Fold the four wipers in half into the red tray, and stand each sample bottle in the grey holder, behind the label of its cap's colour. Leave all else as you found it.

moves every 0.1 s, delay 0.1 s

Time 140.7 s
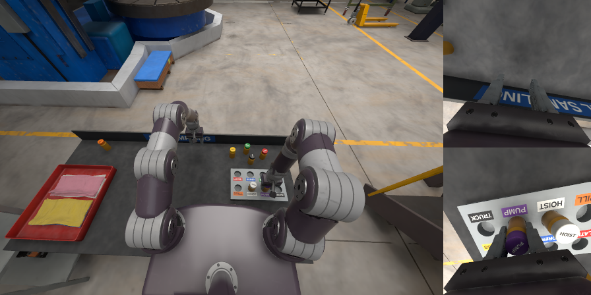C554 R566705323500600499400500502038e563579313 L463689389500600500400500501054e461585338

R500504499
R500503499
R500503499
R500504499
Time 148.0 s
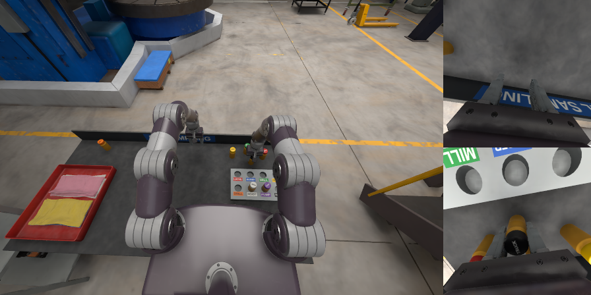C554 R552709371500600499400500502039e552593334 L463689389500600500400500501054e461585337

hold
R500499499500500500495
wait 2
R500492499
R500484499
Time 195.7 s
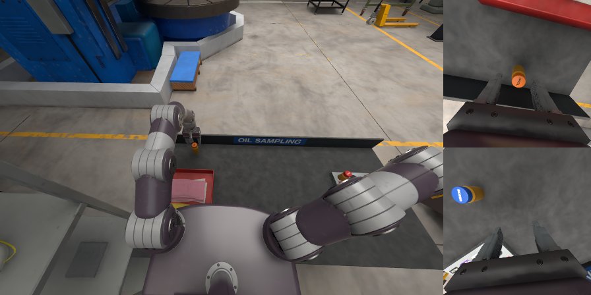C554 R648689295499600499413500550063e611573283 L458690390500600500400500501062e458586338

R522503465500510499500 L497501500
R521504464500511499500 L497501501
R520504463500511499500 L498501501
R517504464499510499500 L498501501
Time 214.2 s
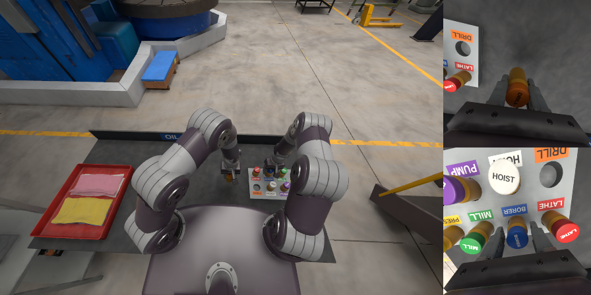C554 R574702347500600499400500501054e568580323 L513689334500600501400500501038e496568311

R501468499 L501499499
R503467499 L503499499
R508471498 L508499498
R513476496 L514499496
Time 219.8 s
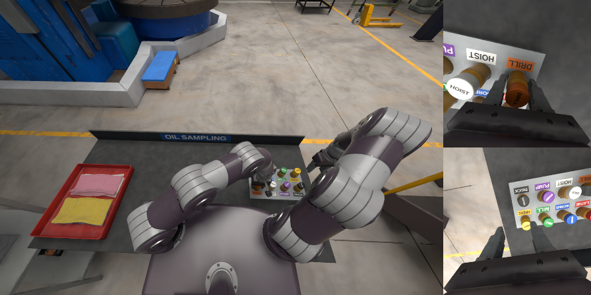C554 R619669333500600499400500501054e588559300 L554708327500600501400500501056e519594304

hold
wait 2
L499493500
L499486500499501500500
L499479499
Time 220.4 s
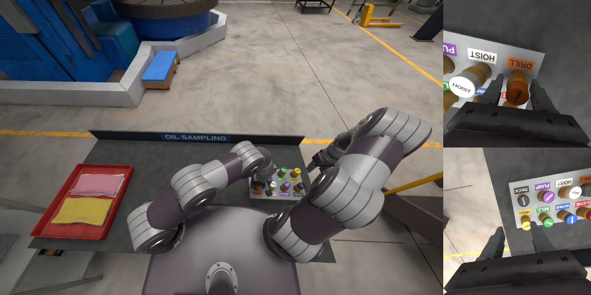C554 R619669333500600499400500501054e588559300 L554705327500600500400500501056e519592304

L499475499
L498472499
L497472499
L496478499
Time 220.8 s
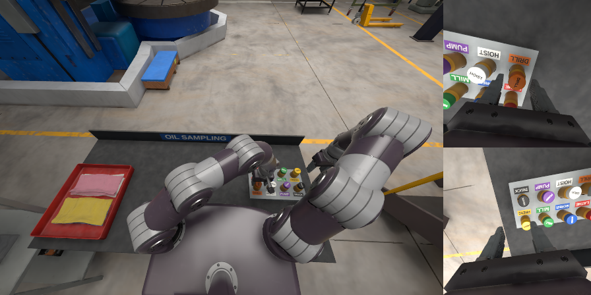C554 R619669333500600499400500501054e588559300 L553692327501600500400501501056e516582303

L496484500
L497491500
hold
hold
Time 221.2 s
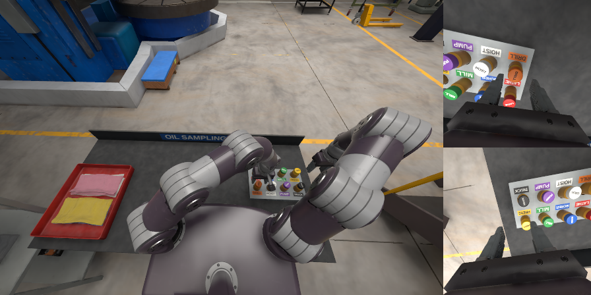C554 R619669333500600499400500501054e588559300 L553689327500600500400500501056e515579302

R499499499500500500540 L493494499500500500538
L486487500
L479481500
L473478500
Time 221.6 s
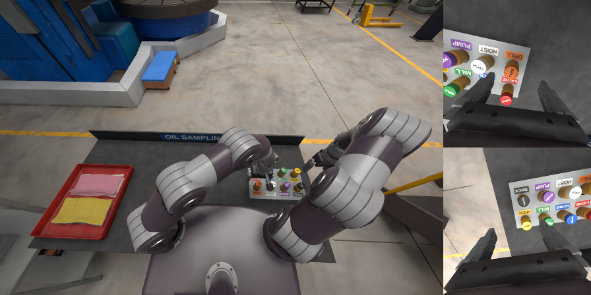C554 R619670333500600499400500501094e588559300 L546684328501600500400501501094e511573302

L469478501501499501500
L468479501
L466481500
L465483500
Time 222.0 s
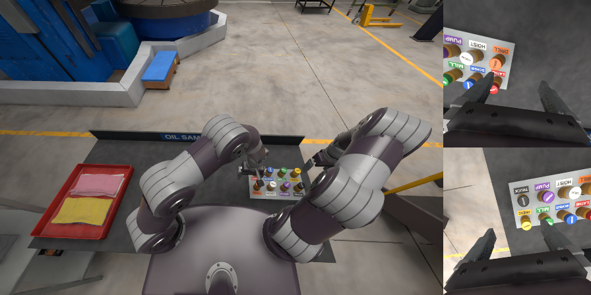C554 R619670333500600499400500501094e588559301 L534676328500600501400500501094e502563301

L464485500
L463486500
L463487500
L462489499
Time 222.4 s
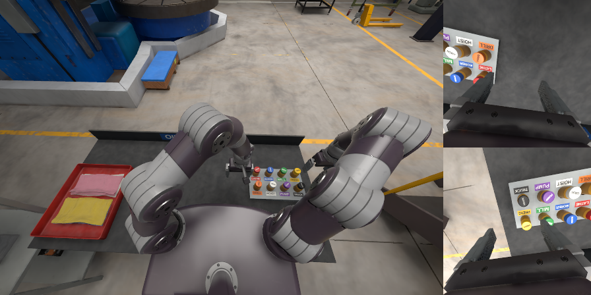C554 R619670333500600499400500501094e588559301 L519670328500600501400500501094e492555300

L463491499
L465493500
L471495500
L478497500
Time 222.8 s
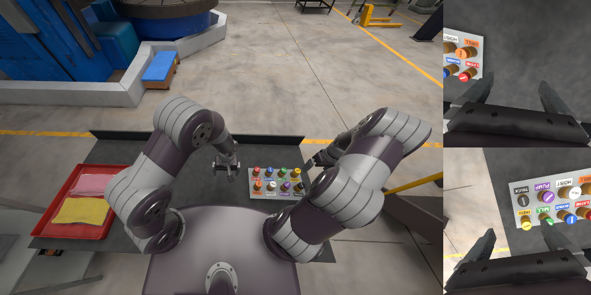C554 R619669333500600499400500501094e589559301 L505667328500600501400500501094e484550299

L487499499
hold
L498499499500500500500
hold
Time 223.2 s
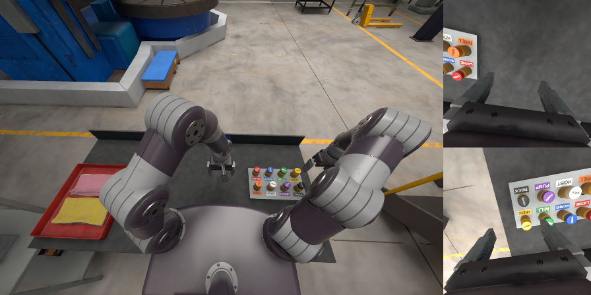C554 R619670333500600499400500501094e588559301 L502667328500600500400500501094e482550299

hold
hold
hold
hold
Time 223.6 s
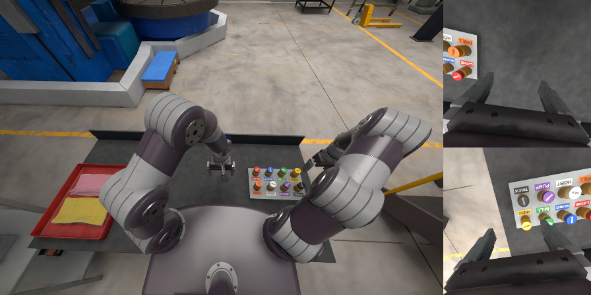C554 R619670333500600499400500501094e589559301 L502667328500600500400500501094e482550299

hold
hold
hold
hold
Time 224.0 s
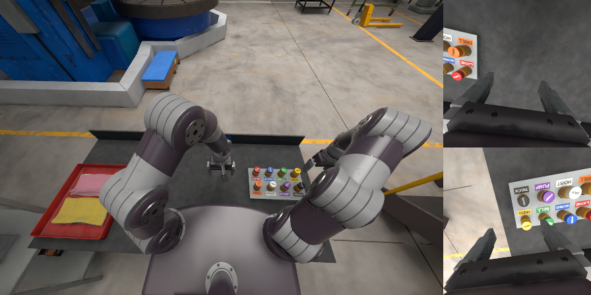C554 R619670333500600499400500501094e588559301 L502667328500600500400500501094e482550299

done
